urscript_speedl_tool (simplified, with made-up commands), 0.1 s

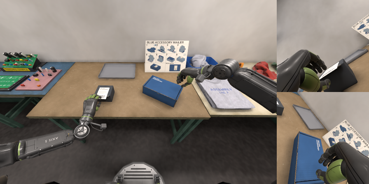R 258 380 435, -9 98 16, -48 -18 86, 16, tips 15 32 124, 21 62 126, 4 62 125, -12 63 122, -27 66 109. L -262 501 401, 1 56 83, -2 83 -56, 25, tips 15 -27 124, 21 -67 125, 4 -67 125, -12 -67 121, -27 -69 109. Base. Head 0 46. Camera 585, 0 72 69, 100 0 0

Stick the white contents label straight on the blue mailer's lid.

right: speedl(in_tool([0.000, 0.000, 0.000, 0.00, 0.00, 0.00]), a=5)
right: rq_move(212)
right: set_thumb([0.000, 0.000, 0.000])
right: set_index([0.000, 0.000, 0.000])
right: set_middle([0.000, 0.000, 0.000])
right: set_ring([0.000, 0.000, 0.000])
right: set_little([0.000, 0.000, 0.000])
left: speedl(in_tool([0.001, -0.036, 0.075, 0.00, 0.00, 0.00]), a=5)
left: rq_move(191)
left: set_thumb([0.000, 0.000, 0.000])
left: set_index([0.000, 0.000, 0.000])
left: set_middle([0.000, 0.000, 0.000])
left: set_ring([0.000, 0.000, 0.000])
left: set_little([0.000, 0.000, 0.000])
set_base([0.000, 0.000, 0.00])
set_head([0.00, 0.00])
